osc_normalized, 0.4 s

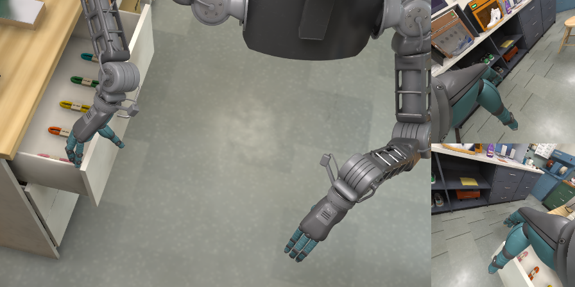R 387 -505 305, 18 14 -97, 49 -87 -3, 96, tips 15 -12 123, 21 106 124, 4 106 125, -13 107 122. L 548 11 268, -1 -12 -99, -81 59 -6, 96, tips 15 12 123, 21 -106 124, 4 -106 125, -13 -107 122. Base. Camera 1097 -213 1620, -50 0 -87, -6 100 3

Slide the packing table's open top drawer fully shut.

[0.000, 0.000, 0.000, 0.000, 0.000, 0.000, -1.00, 0.000, 0.000, 0.000, 0.000, 0.000, 0.000, 0.000, 0.000, 0.000, 0.000, 0.000, 0.000, 0.000, 0.000, 0.000, 0.000, 0.000, 0.000, -1.00, 0.000, 0.000, 0.000, 0.000, 0.000, 0.000, 0.000, 0.000, 0.000, 0.000, 0.000, 0.000, 0.094, 0.580, -0.304]
